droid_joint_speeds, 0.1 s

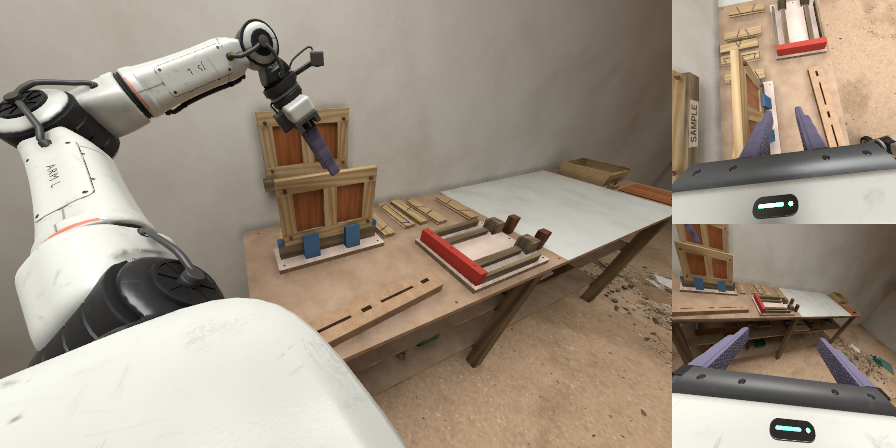R joints 13 59 50 120 -67 93 -22, 375 -335 420, 65 66 -38, 75 -64 18, 128. L joints 39 114 -19 97 -62 80 -11, 396 532 363, 49 -8 -87, -18 -98 -1, 42. Torso joints 402. Base. Head 57 33. Camera 118 75 542, 46 70 -55, 84 -55 0

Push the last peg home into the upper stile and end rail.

[0.00, 0.00, 0.00, 0.00, 0.00, 0.00, 0.00, 0.00, 0.09, 0.11, 0.02, 0.31, 0.06, -0.05, 0.25, 0.67, 0.000, 0.000, 0.000, 0.00, 0.00, 0.00]
